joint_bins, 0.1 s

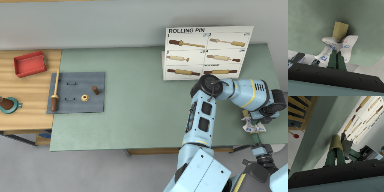R joints 16 3 -39 96 18 -17 31, 447 84 41, 71 68 -19, -39 60 70, 7. L joints 91 28 -96 86 90 -75 -80, 477 111 67, -13 -14 -98, 69 -73 1, 3. Torso joints 490. Base. Camera -76 362 1097, 29 23 -93, 63 -78 0

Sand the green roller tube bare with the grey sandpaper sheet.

128 128 128 128 128 128 128 51 128 128 128 128 128 128 128 14 128 128 128 128
